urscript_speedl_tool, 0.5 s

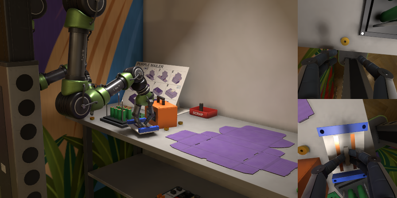R -25 439 1422, -9 99 -5, -89 -10 -44, 6, tips 0 -13 145, 12 11 146, -12 11 146. L -313 428 1589, -1 100 -1, 70 0 -71, 50, tips 0 34 146, 12 -33 147, -12 -33 147. Base. Camera 1285, 0 22 98, 100 -1 0

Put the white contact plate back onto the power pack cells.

speedl(in_tool([-0.078, 0.030, -0.196, 0.01, 0.02, -0.23]), a=5) # right
rq_move(255) # right
set_thumb([0.000, 0.000, 0.000]) # right
set_index([0.000, 0.000, 0.000]) # right
set_middle([0.000, 0.000, 0.000]) # right
speedl(in_tool([0.000, 0.000, 0.000, 0.00, 0.00, 0.00]), a=5) # left
rq_move(155) # left
set_thumb([0.000, 0.000, 0.000]) # left
set_index([0.000, 0.000, 0.000]) # left
set_middle([0.000, 0.000, 0.000]) # left
set_base([0.000, 0.000, 0.000])
